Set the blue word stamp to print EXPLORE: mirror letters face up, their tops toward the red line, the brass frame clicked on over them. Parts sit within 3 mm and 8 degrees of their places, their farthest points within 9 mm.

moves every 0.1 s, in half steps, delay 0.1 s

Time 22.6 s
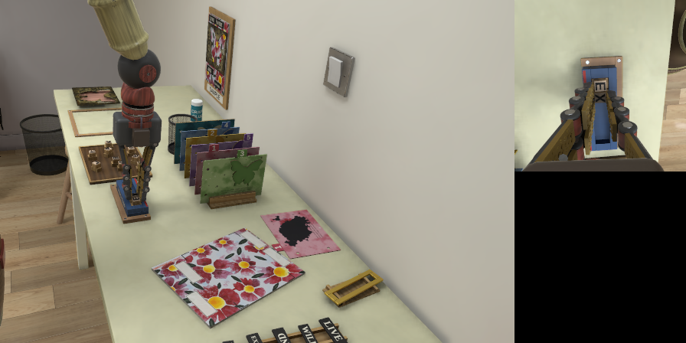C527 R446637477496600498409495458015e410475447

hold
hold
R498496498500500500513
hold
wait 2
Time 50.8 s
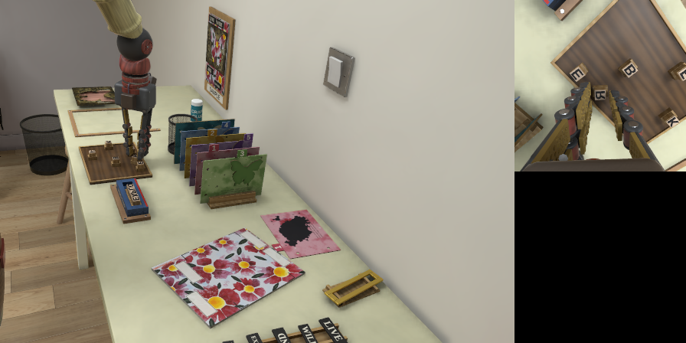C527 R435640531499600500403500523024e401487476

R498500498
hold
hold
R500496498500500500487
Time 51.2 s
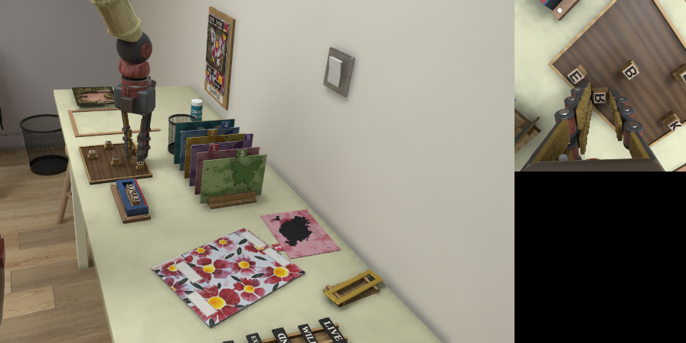C527 R435640531500600500403500523024e401487476

hold
hold
hold
hold
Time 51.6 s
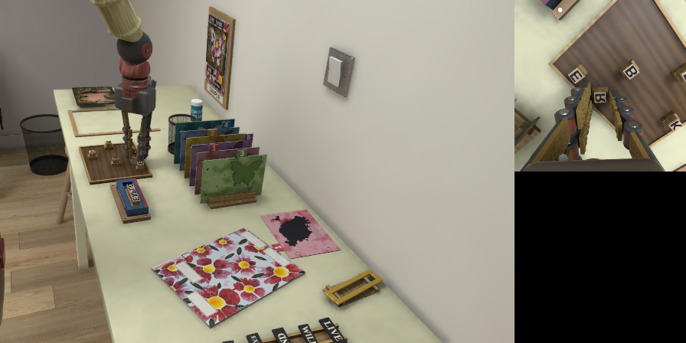C527 R435640531500600500403500523021e401487476

hold
hold
hold
R500496498500500500495
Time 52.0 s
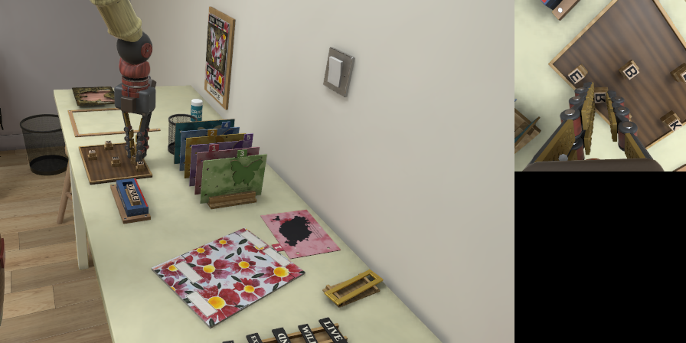C527 R435640531500600500403500523015e401487476

hold
hold
hold
R498486498
R498470496500498498500
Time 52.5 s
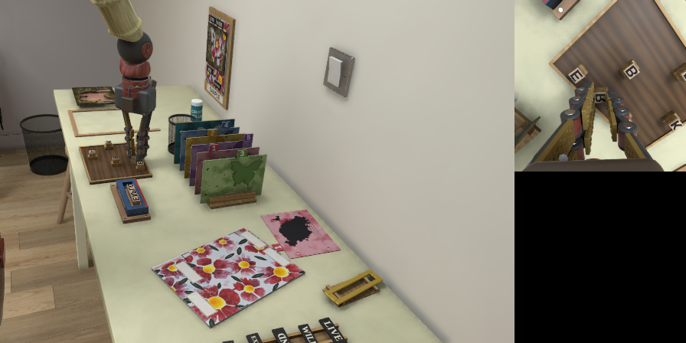C527 R435640531499600500403500523015e401487476

R500450488500494498500
R500438472500486500500
R506438438500472500500
R509448406500456500500
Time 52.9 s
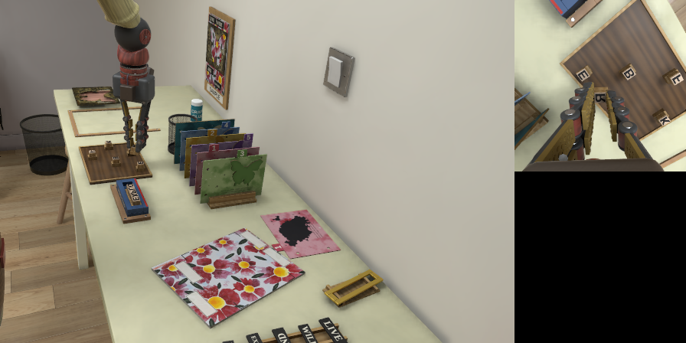C527 R435629525501600500401501512015e398478468

R511462384498446500500
R511474380498442500500
R509490390498448500500
R507502404498456500500
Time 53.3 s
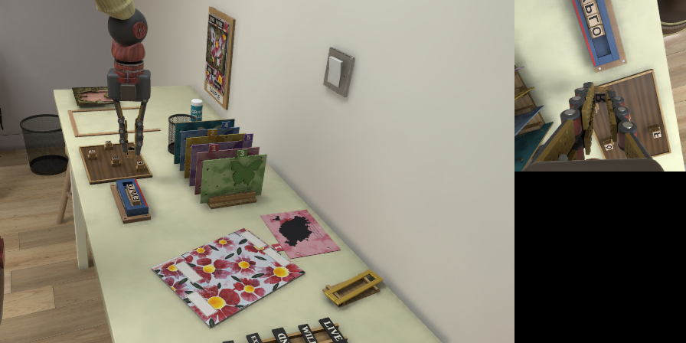C527 R438624502500600501403501474015e398469453

R505516428496468500500
R504526450496478500500
R502526474498488500500
R500518490
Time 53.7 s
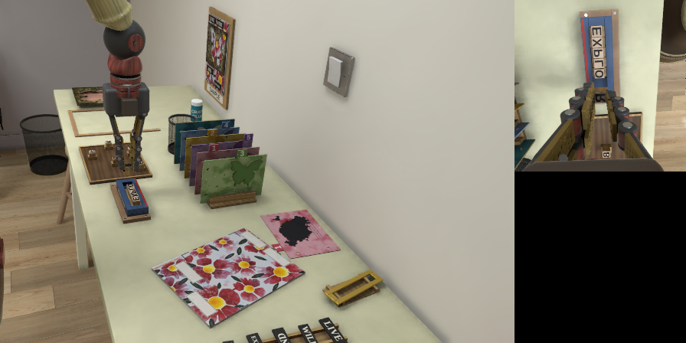C527 R439628491500600500409500458015e400470451

R498508496
hold
hold
R502502498498500504500
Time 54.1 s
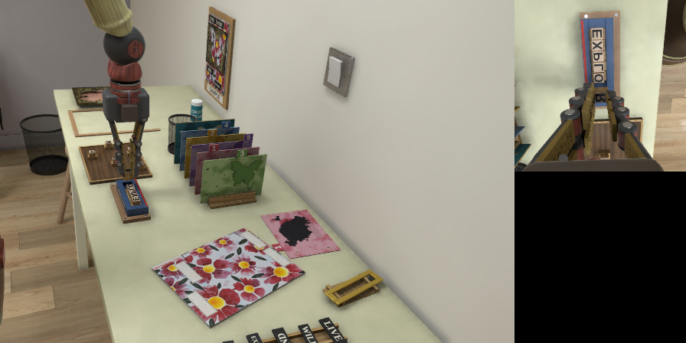C527 R439630491500600500410500457015e401471451

R504508500496502508500
R504516500498502508500
R502518498
R498518496
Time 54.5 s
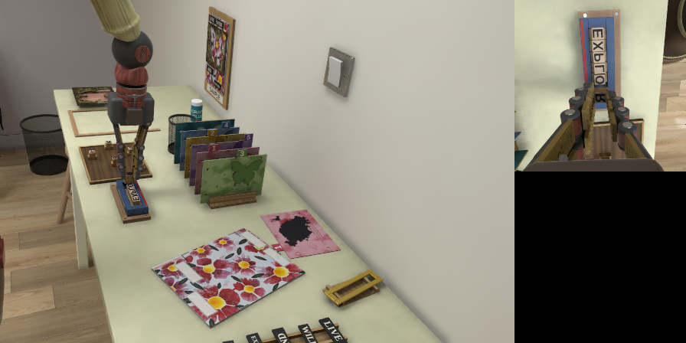C527 R440633491495600498409495458015e405474453

R496516496
R498514494
R502508494
R502504494
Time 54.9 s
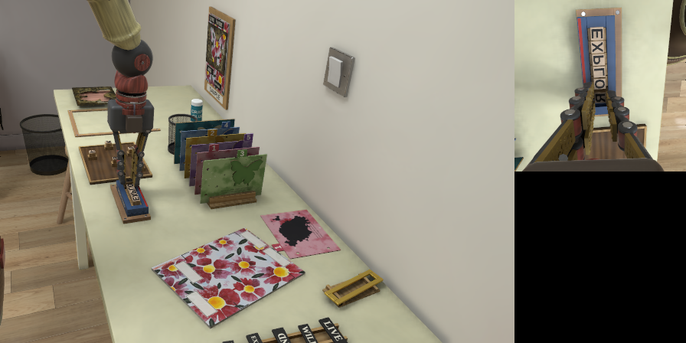C527 R440637491496600498409495458015e406476455

hold
R500498496
hold
hold
R498498498
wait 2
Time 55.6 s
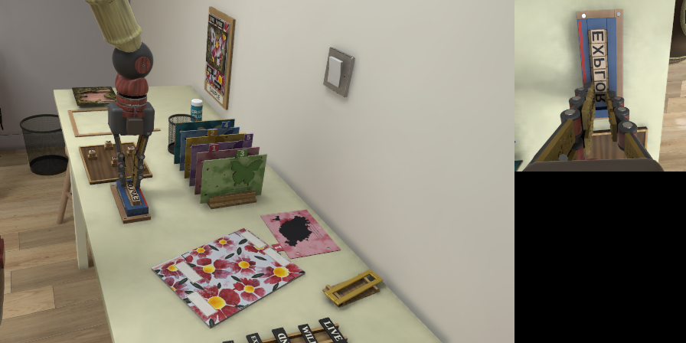C527 R440637490496600498409495458015e406476455

hold
R498498498
hold
hold
R498498498500500500513
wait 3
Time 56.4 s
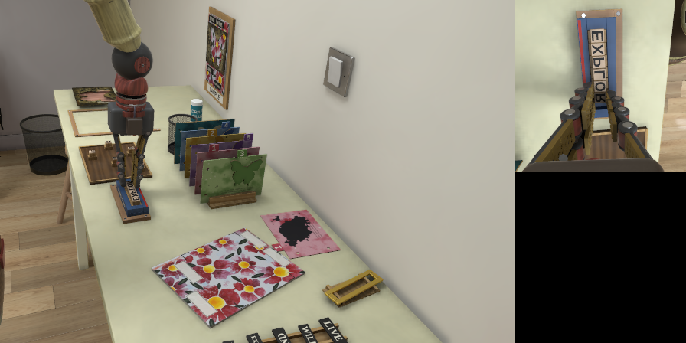C527 R440637490496600498409495458019e406476455

hold
hold
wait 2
R500484498502500496500
R500472502504500492500
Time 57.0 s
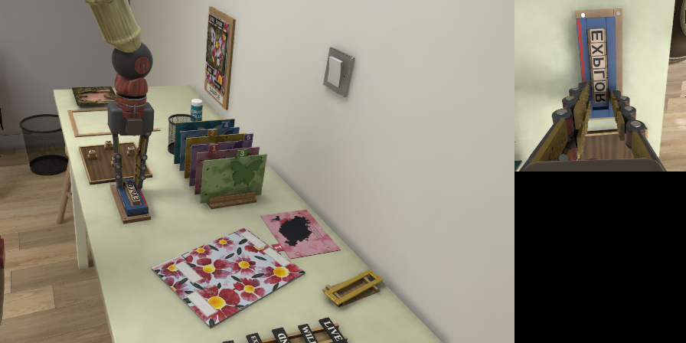C527 R440637490496600498409495458028e406476454

R498460520504500492500
R496458542502502496500
R501464576500506500500
R501478598500506502500
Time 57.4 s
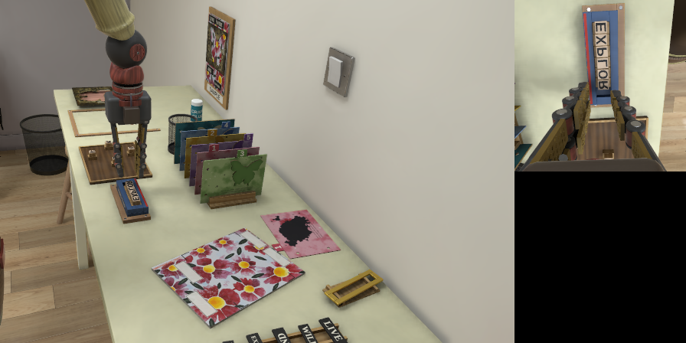C527 R440630497500600500409500459028e401472455

R501492604500506500500
R499502590500506500500
R496514564
R498522540502502500500
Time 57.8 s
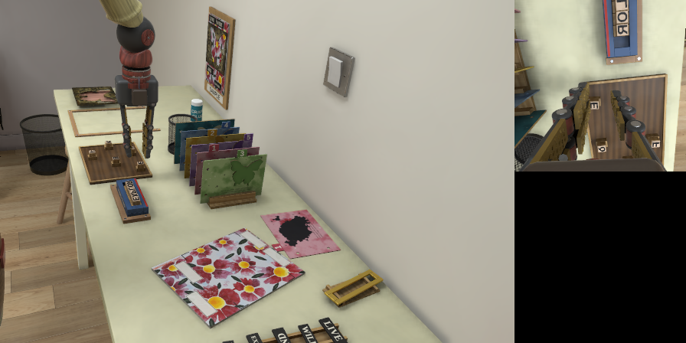C527 R440629517500600499407499463028e401478466

R498522518
R500516506
R500508498
hold
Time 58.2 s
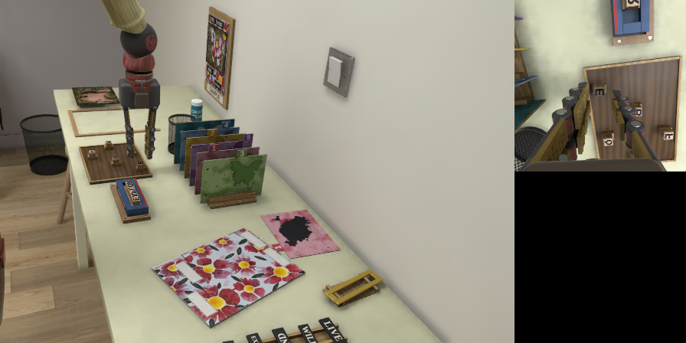C527 R440634521500600499407500463028e402481469

hold
hold
R498508500
R496520502502502500500
